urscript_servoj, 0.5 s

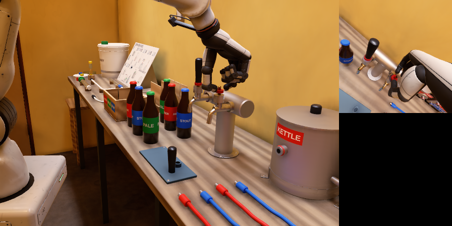R joints -11 10 94 2 49 -39, 665 177 242, 0 -1 -100, 88 48 -1, 14, tips 25 42 155, 24 91 157, 9 62 105, -14 57 93, -30 56 85. Torso joints 412. Base. Camera 449 -704 467, 7 95 -31, 100 -6 1
servoj([-0.1913, 0.1722, 1.6372, 0.0411, 0.8520, -0.6789])
rq_move(229)
set_thumb([0.025, 0.042, 0.155])
set_index([0.024, 0.091, 0.157])
set_middle([0.009, 0.062, 0.105])
set_ring([-0.014, 0.057, 0.093])
set_little([-0.030, 0.056, 0.085])
set_torso([0.412])
set_base([0.000, 0.000, 0.0000])

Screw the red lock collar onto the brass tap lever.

servoj([-0.0886, 0.3517, 1.4017, 0.2481, 1.3115, -1.6193])
set_thumb([0.025, 0.041, 0.155])
set_ring([-0.014, 0.057, 0.094])
set_base([0.000, 0.000, -0.0002])
